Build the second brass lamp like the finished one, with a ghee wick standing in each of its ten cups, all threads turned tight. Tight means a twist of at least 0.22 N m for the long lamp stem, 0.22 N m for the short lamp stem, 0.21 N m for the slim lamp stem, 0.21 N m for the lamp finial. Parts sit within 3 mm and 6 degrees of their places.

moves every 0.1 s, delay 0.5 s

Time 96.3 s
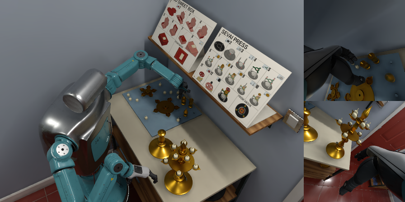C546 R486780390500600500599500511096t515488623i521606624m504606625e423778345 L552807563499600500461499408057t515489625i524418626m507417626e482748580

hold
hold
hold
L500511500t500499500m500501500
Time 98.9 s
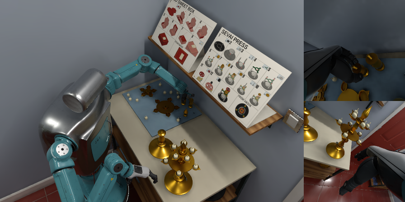C546 R486780390500600500599500511096t515488623i521606624m504606625e423778345 L556826572500600500470500405033t515478624i524431625m506430625e486752577

hold
L500497499t501484496i499510498m499508498
L500493500
L500487499t502483496
L498482497500501500500t502481495i498511497m500509497
L495476488500503500500t502478493i498512496m500510496
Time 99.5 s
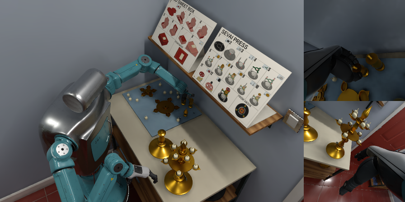C546 R486780390500600500599500511096t515488623i521606624m504606625e423778345 L556826572500600500470500405027t515475624i524433625m507433625e486753577

L489473476500505500500t502477493e496490504
L484473464500508500500e495489504
L481476458500510500500e497492502
L480478455500511501500e501493499
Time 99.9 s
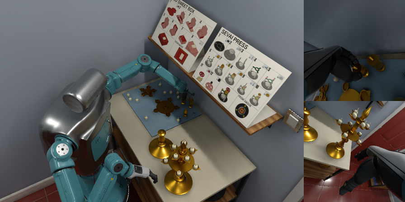C546 R486780390500600500599500511096t515488623i521606624m504606625e423778345 L556822572500600500469500405027t515475624i524433626m506433625e485751578

L479480454500511501500e504493496
L479481453500511501500e506493494
L479480453500511500500e510491489
L478480453500511501500e513490485
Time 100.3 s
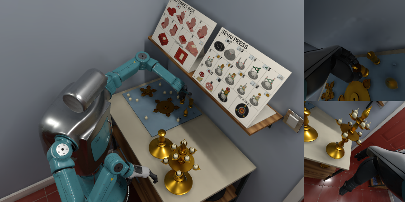C546 R486780390500600500599500511096t515488623i521606624m504606625e423778345 L550811558501600500459500409026t515475624i524433625m506434625e483748580

L479480453500510501500e514488484
L480480453499510500500e515488481
L479481453499511500500e516488477
L479480453500511501500e517484474
